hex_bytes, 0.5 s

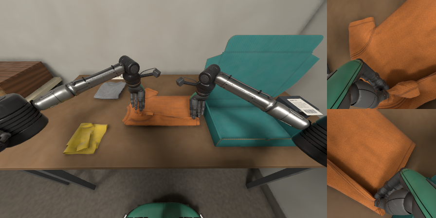R 149 411 355, 0 87 -49, 1 49 87, 0, tips 15 42 125, 21 53 127, 4 51 126, -13 47 122, -28 49 109. L -114 396 395, -1 87 -49, 0 -49 -87, 0, tips 15 -40 125, 22 -52 126, 5 -51 125, -12 -47 122, -27 -49 110. Base. Head 0 35. Camera 453, 0 71 70, 100 0 0

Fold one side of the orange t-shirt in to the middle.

7FE81780981E7FF7FFFF38008008008008008008008008008008008008008008008007C68117DB801802FFF800800800800800800800800800800800800800800800800800800800800
